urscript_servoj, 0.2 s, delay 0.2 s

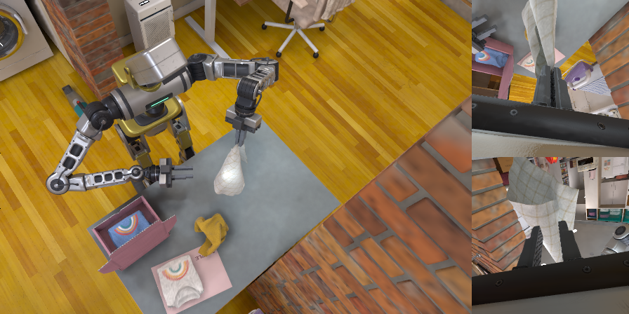R joints 28 58 -60 134 -27 -8 78, 372 -28 170, 52 86 0, -86 52 0, 24. L joints 115 36 -68 88 104 -102 -7, 460 125 423, 33 -29 -90, 89 41 19, 3. Torso joints 430. Base. Camera 874 -293 1546, -30 30 -90, 57 82 8
servoj([0.4811, 1.0155, -1.0478, 2.3460, -0.4727, -0.1447, 1.3641]) # right
rq_move(199) # right
servoj([2.0040, 0.6308, -1.1798, 1.5400, 1.8070, -1.7720, -0.1302]) # left
rq_move(248) # left
set_torso([0.430])
set_base([0.000, 0.000, 0.0000])

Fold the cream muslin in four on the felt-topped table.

servoj([0.4817, 1.0156, -1.0486, 2.3467, -0.4724, -0.1457, 1.3639]) # right
servoj([2.0048, 0.6441, -1.1784, 1.5723, 1.7743, -1.7534, -0.1440]) # left
rq_move(242) # left
set_base([0.000, 0.000, 0.0002])
